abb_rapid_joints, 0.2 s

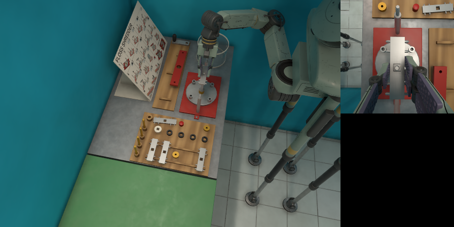R joints 83 94 -64 121 -58 96 -45, 569 -70 966, -1 33 -94, 100 1 -1, 26. Torso joints 609. Base. Camera 534 832 2009, 11 -52 -84, -98 -21 0
MoveAbsJ [83.3,93.9,-64.2,121.5,-57.6,96.3,-45.0], vmax, fine, tool0;
g_MoveTo 25.8;
Set_torso [609.2];
Set_base [0.0,0.0,0.0];

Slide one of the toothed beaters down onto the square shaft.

MoveAbsJ [83.8,92.3,-66.1,122.8,-59.7,95.3,-45.3], vmax, fine, tool0;
g_MoveTo 17.5;
Set_base [0.1,-0.1,0.0];
